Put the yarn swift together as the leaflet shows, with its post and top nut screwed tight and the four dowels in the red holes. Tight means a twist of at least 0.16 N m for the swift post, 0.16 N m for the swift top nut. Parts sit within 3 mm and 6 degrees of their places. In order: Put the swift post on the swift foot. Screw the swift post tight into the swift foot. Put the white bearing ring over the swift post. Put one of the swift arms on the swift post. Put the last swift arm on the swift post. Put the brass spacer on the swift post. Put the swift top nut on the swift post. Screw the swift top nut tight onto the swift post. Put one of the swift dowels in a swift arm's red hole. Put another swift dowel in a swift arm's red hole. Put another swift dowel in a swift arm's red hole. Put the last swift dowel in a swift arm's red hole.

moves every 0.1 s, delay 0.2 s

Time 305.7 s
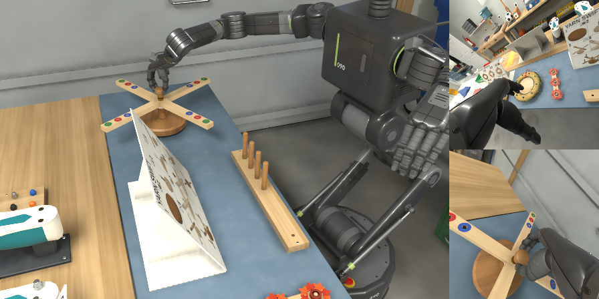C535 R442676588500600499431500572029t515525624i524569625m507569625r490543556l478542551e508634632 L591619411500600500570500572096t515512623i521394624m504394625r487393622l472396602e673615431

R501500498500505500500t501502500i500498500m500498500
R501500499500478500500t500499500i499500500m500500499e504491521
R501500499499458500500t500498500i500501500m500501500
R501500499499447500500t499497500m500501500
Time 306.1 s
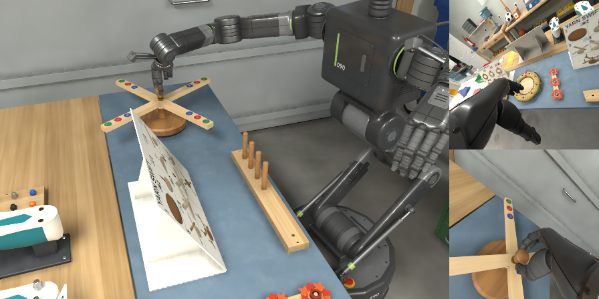C535 R442676587500600500469500595029t515526624i524570625m507570626r490543556l478542551e503632621 L591619410500600500570500572096t515512623i521394624m504394625r487393622l472396602e673615431

R501499500500443500500t499497500i500501500m500501500
R501499501500442500500t500497500i500502499m500501499e523490547
R500498501499443500500
R500498501499445500500i500500499
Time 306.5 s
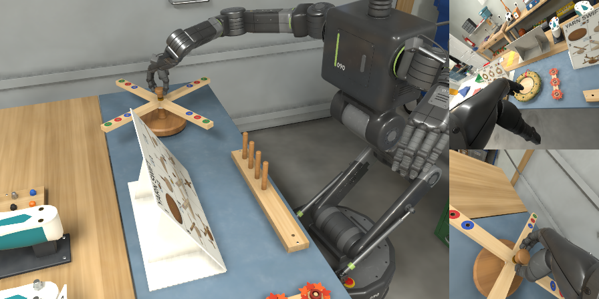C535 R442677587500600501415500553035t515523624i524572625m507573626r490543556l478542551e509630638 L591619410500600500570500572096t515512623i521394624m504394625r487393622l472396602e674615431

R500498501499449500500t500499500i500499500e517490525
R499499502499453500500t500499500r500498504l500498504
R498499502498456500500i500500501r500499503l500499503
R499499502498458500500i500501501r500498506l501498506
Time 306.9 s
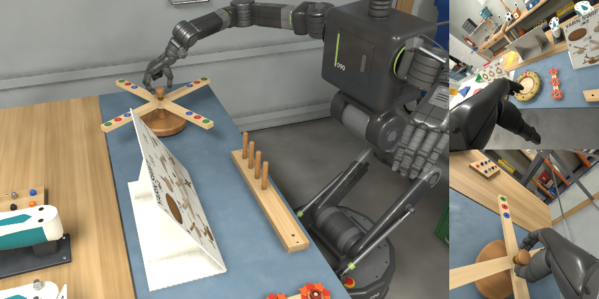C535 R442677587501600501403501477037t515521624i524573624m507574625r490543556l478542551e518626652 L591619411500600500570500572096t515512623i521394624m504394625r487393622l472396602e673615430

R499499502499459500500t500501500r500499508l501499506
R499499501499458500500t500505500i500495500m500496500l501499505
R499499500500455500500
R500500499500455500500t500505500i500494500m500496501
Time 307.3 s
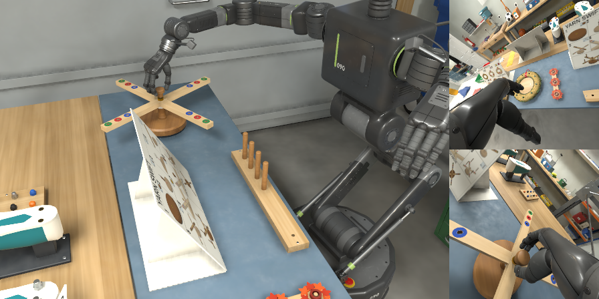C535 R442677587500600500434501425038t515521624i524573626m507574625r490540563l479539557e518626653 L591619411500600500570500572096t515512623i521394624m504394625r487393622l472396602e673616430

R500500499499459500500t500499500i500495500m500496501
R500499499499471500500i500494500m500495500
R500499500500498500500t499503499i500499499m500499499e498496498
R500499501501523500500t499510498i499498499m500499499r500500499l500500499
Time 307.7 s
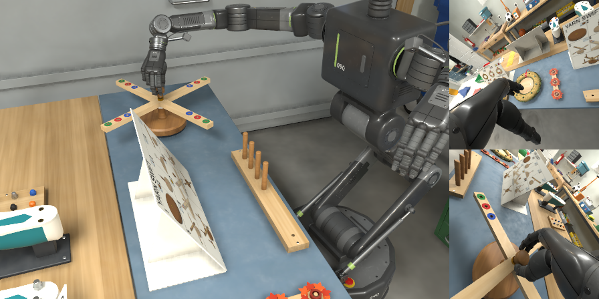C535 R442676588500600500489500401031t516523625i524568626m507569626r490540566l479539560e511630642 L591619411500600500570500572096t515512623i521394624m504394625r487393622l472396602e673616430

R501499501501538500500t500515497i499498499m500497498r500500497l500500497
R501499500500544500500t502515497i499494499m499495498l501500497
R501499500500544501500m499494498r500500497
R500499499500543501500r500500497l501501498
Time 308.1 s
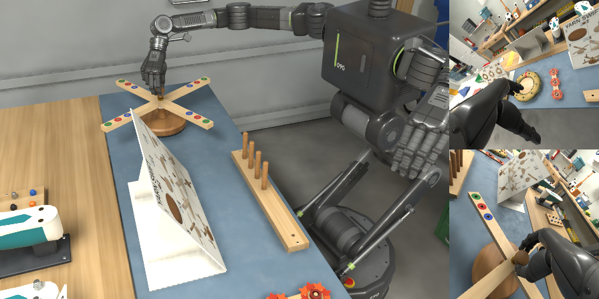C535 R442677587500600500469501405029t514523624i524567625m507568625r490540565l479539558e514628647 L591619411500600500570500572096t515512623i521394624m504394625r487393622l472396602e673615430

R500499499500541500500t504513497l501500498
R501499499500542500500r500500497l500500498
R501499499500544500500l500500498
R500499499501546500500i499493498r500501497l500500498
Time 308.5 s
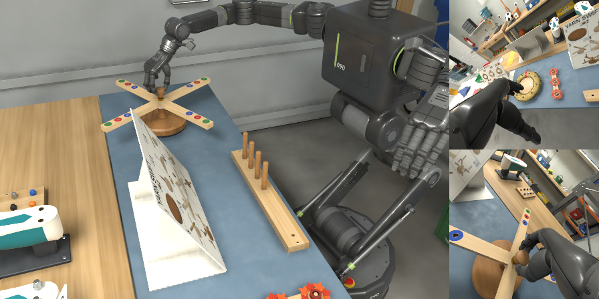C535 R442677587500600500420500440028t514524624i524567626m506568625r490540561l479540555e519626654 L591619411500600500570500572096t515512623i521394624m504394625r487393622l472396602e673615431

R500500498501551500500
R500500498501556500500t504512498r500501498l500501498
R500499499501558500500
R500499499501559499500e475506453
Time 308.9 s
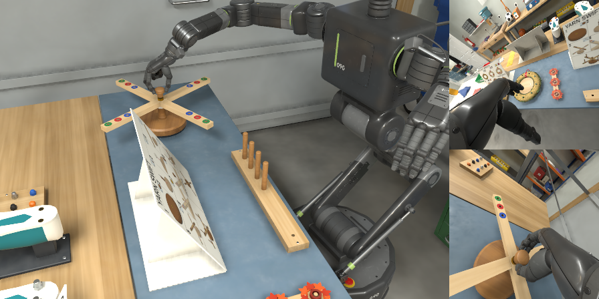C535 R441677587500600499400500502028t514524624i524567626m506568625r490541558l479539553e516627649 L591619411500600500570500572096t515512623i521394624m504394625r487393622l472396602e673615431

R500499499501558499500r500501499l500501499
R501499499501554499500
R501500498501546499500
R501500498501528499500t503507499i499495499m500496499
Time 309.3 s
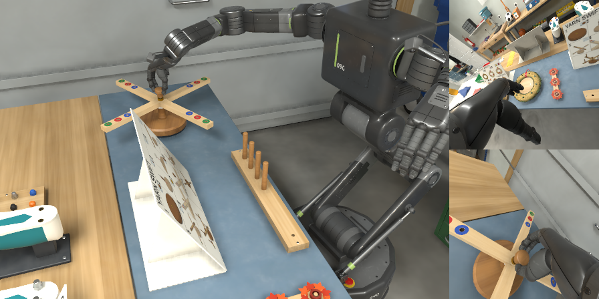C535 R441676588500600499434501575028t515524624i524567626m506568625r490541557l478541551e506630632 L591619411500600500570500572096t515512623i521394624m504394625r487393622l472396602e673616430

R501499498501499499500t500501500i500499500m500499500e499497497
R501499499501473500500t500499500i500501500m500500499e506494523
R501499499500455500500t500498500m500501500
R501500500500446499500t500497500i500501500m500501500
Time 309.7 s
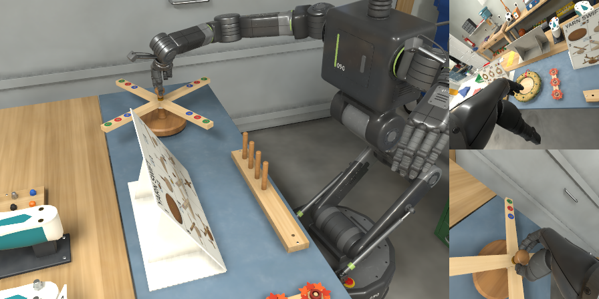C535 R441676587500600500467500595029t515525624i524569626m506570625r490542556l478541551e503631621 L591619410500600500570500572096t515512623i521394624m504394625r487393622l472396602e673615430

R501499500500443500500t500496500i500502500m500501500
R502499501500442500500t500496500i500503500m500502500
R502499501500442500500m500502500e524490541
R501499501499445500500
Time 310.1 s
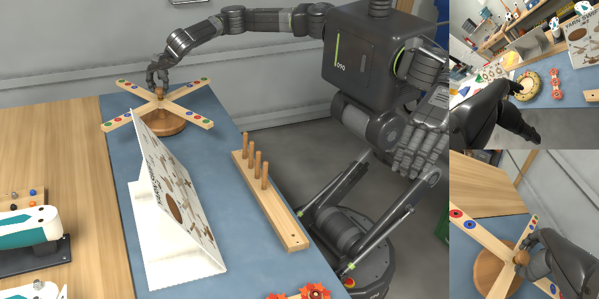C535 R441677587500600500413500550034t515522625i524570626m506572626r490542556l478541551e510629639 L591619410500600500570500572096t515512623i521394624m504394625r487393622l472396602e674615431

R500498501499451500500i500502500m500500499r500499504l500500502
R499499502499455500500t500501500i500501500m501500500l500499503
R498499502499457500500r500497504l501498506
R498499502499459500500r500499505
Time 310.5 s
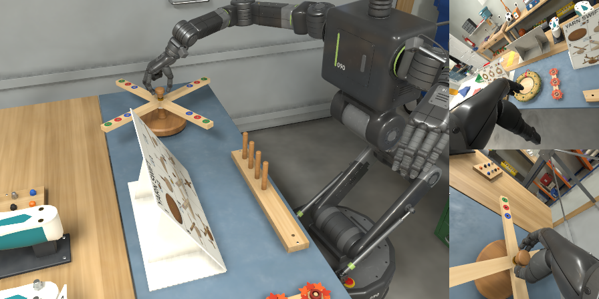C535 R442677587500600501403501474039t515519624i524573626m506574625r490542557l478541551e518626652 L591619411500600500570500572096t515512623i521394624m504394625r487393622l472396602e674615431

R499499501499460500500t500502500i500496500m500498500r500500506l501499505
R500500500499458500500t500505500i500493500m500494500
R500500501500456500500t500505500i500493500l500500502
R500500500500456500500t500502500i499493500m500495500
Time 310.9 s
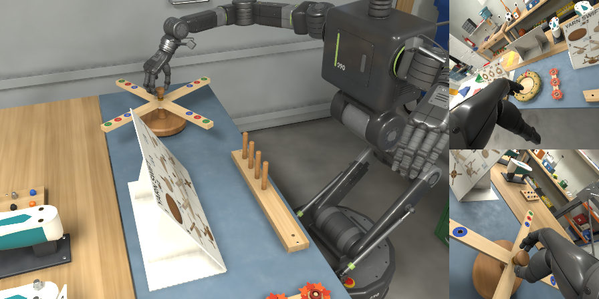C535 R442676587500600500435500424038t515521624i524573626m506574626r490540564l479539558e518627652 L591619411500600500570500572096t515512623i521394624m504394625r487393622l472396602e674615431

R500499500500459500500i499497500m500499500e479502466
R500499500500473500500t500506499i499496499m500498499r500500499l500500499
R500499500500501500500t500512497i499495498m500496498r500500497l500500497
R500499500500525500500t499515497i499494498m500495498l501500497
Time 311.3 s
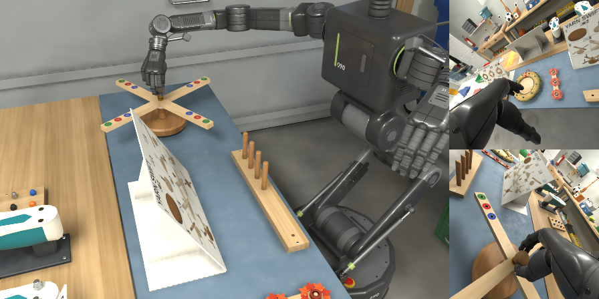C535 R442677587500600500490500400031t516522625i524566626m506568626r490540566l479539560e511629642 L591619411500600500570500572096t515512623i521394624m504394625r487393622l472396602e674615431

R500499501500539500500r500500497
R500499500500544500500t501514497r500500497l501501498
R500499500500544501500l500500498
R500499500500543500500t502513497r500500497l500500498
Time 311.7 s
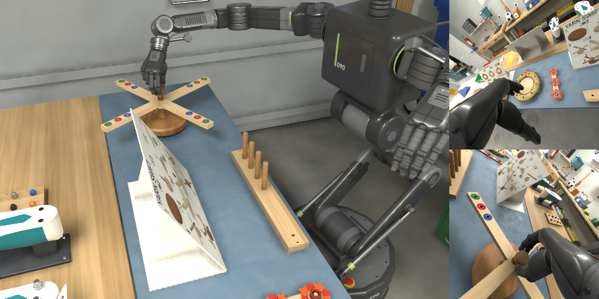C535 R442677587500600500467500405029t514523624i524566626m507568625r491540563l479539557e515629647 L591619411500600500570500572096t515512623i521394624m504394625r487393622l472396602e674615431

R500499499500541500500m499494498l500500498
R500499499500543500500r499500497l500501498
R500499500500544500500
R500499500500547500500r500501498l500501498
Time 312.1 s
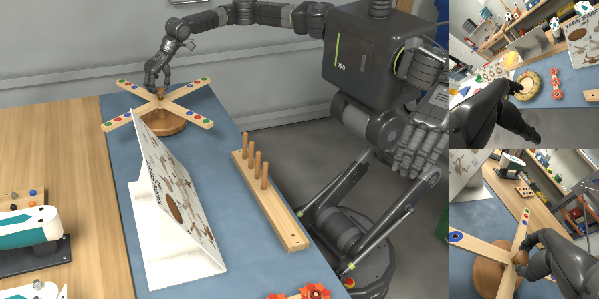C535 R442677587500600501419500441029t514524624i524566626m506568625r491540560l479540554e519626654 L591619411500600500570500572096t515512623i521394624m504394625r487393622l472396602e674615431

R500500500500552500500
R500500500500556500500e478505467
R500500500500558499500i499493498r499501499l500501499
R500499500501559499500
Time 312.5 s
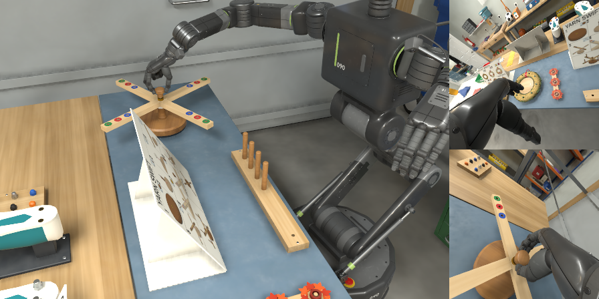C535 R441677587500600500400500504028t514524624i524567626m506569625r490541557l479541552e516628649 L591619411500600500570500572096t515512623i521394624m504394625r487393622l472396602e674615431

R501500500501559499500
R502500499501554499500t503512497r500502499e481504450
R502500499501546498500
R502499499501532498500
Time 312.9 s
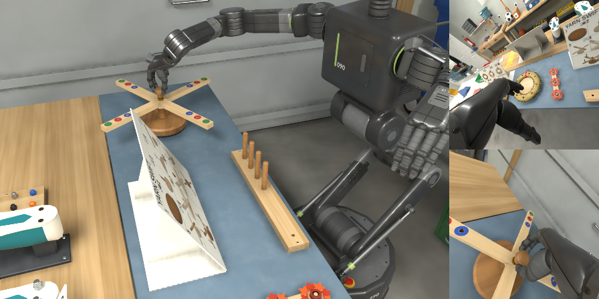C535 R441677587499600499435500576028t514524624i524566626m506569625r490542557l478542551e507631631 L591619410500600500570500572096t515512623i521394624m504394625r487393622l472396602e673615431

R502499499500516499500
hold
hold
R502500500500486499500t501508498i499494498m500494498
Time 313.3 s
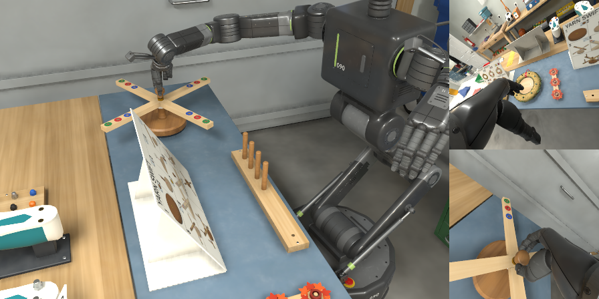C535 R441677588499600500477499597028t515525624i524567626m506569625r490543556l478542551e503631619 L591620410500600500570500572096t515512623i521394624m504394625r487393622l472396602e673615430

R502500500500471499500t500503499i500498499m500498499
R502499500500457499500t499500500i500501500m500501500
R502499500500448499500t499499500i500501500m500502500e516493546
R502499501500444499500t499498500i500501500m500502500
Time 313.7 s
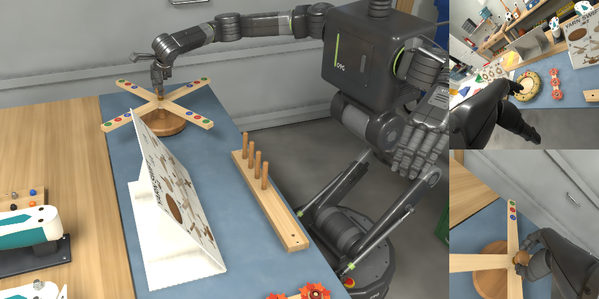C535 R441677588499600500459499591029t516524624i524567625m506569625r490543556l478542551e504631624 L591620410500600500570500572096t515512623i521394624m504394625r487393622l472396602e673615430

R502499501500442499500t500497500i500502500m500502500
R502500501499443499500t500497500i500503500m500503500
R501500501499444500500t500498500m500501500
R500499501499449500500i500503500r500499502l500499501e518491526
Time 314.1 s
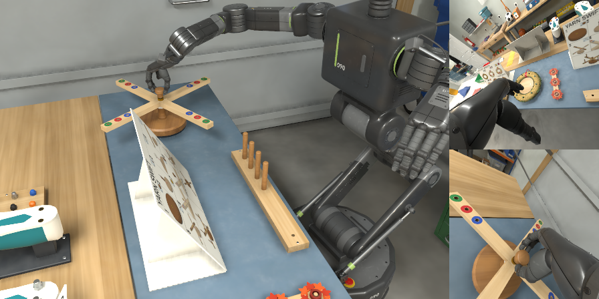C535 R441677587500600501407500536034t515522624i524570626m506572625r490543556l478542551e512629642 L591619410500600500570500572096t515512623i521394624m504394625r487393622l472396602e673615431

R500499501499454500500r500497503l500498504
R499499501499457500500r500497505l501497504
R499499501499458500500r500499506l501499505
R499499501499459500500
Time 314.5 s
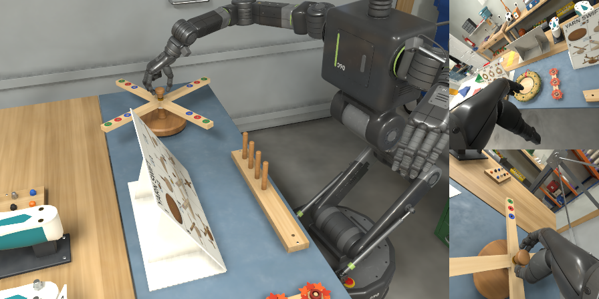C535 R442677587500600501407500464038t515521624i524573626m506573625r490542558l478541552e519626653 L591619411500600500570500572096t515512623i521394624m504394625r487393622l472396602e673615431

R499499500499458500500t500504501i500494500m501495500r500500505l500500504
R499500500499456500500
R499500500500455500500t500504500i500494500m500495500
R500500500500459500500t500500499i500494500m499500500
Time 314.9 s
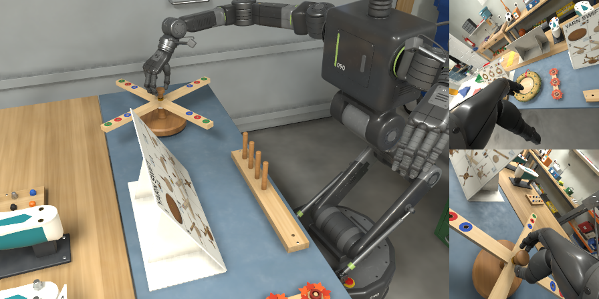C535 R442677588500600501443500418036t515521624i524572626m506572625r490540564l479539558e518627652 L591619411500600500570500572096t515512623i521394624m504394625r487393622l472396602e673615430

R501499499500467500500t500503499i500498499m500499499
R500499500500492500500t500508499i499497499m500497499r500500499l501500499
R500499500500519500500t500514498i499496499m500495499r500500497l501500497e508495517
R500499501501536500500t500516497i499495499m500495499
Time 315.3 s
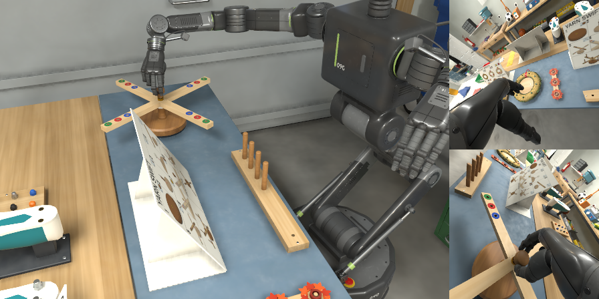C535 R442677587500600500497500400031t516521624i524566626m506569625r490540566l478539559e510630640 L591619411500600500570500572096t515512623i521394624m504394625r487393622l472396602e673615431

R501499501500543500500t500511498i500497499m500497499r500500497l501500497
R500499500500545500500i499496499r500500497
R500499499500543500500t502510498m500495499r500500497l501501498
R500499499500541501500t503511498i499494499m500494498r500500497l500500498
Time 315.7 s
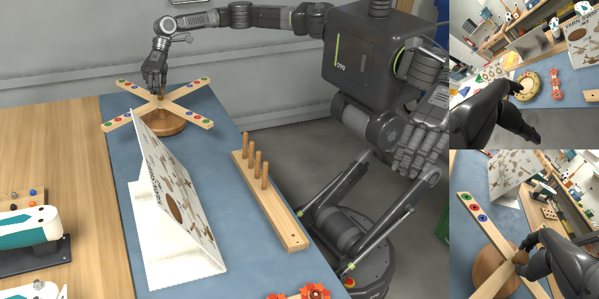C535 R442677588500600500457501410029t514524625i524567626m506568625r490540563l479539556e516628649 L591619411500600500570500572096t515512623i521394624m504394625r487393622l472396602e673615431

R501500499500542500500t503513497r500500497l500500498
R500500500499543500500i499494498m500493498l500500498
R500500500500546500500r500501498l500501498
R500500500500551500500
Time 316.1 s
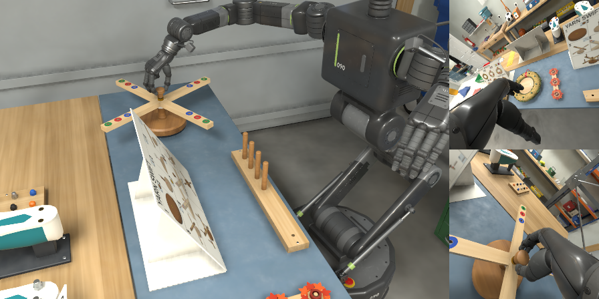C535 R442677587500600500413500450028t514524624i524567626m506569625r490540559l479539554e519626654 L591619411500600500570500572096t515512623i521394624m504394625r487393622l472396602e673615431

R500500500500555499500r500501499l500501499
R500500500500558499500
R500500500501558499500r499501499l500501499e475506454
R500500500501559499500
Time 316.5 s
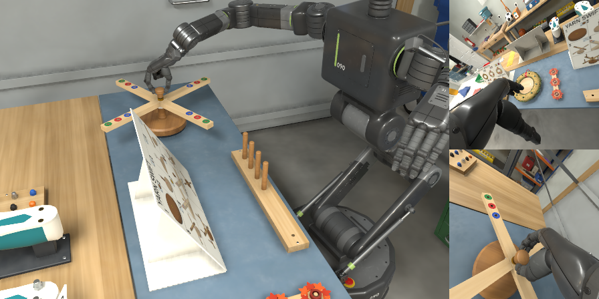C535 R441677587500600499402500518028t515525624i524567625m506569625r490541557l479540552e514628647 L591619411500600500570500572096t515512623i521394624m504394625r487393622l472396602e673615430

R501500500501557499500
R501500500501549499500r500502499
R502500500501534498500t502509498i499496499m500495498r500501499
R502500500501506498500t501502500i500499500m500498500r500499500e498497494
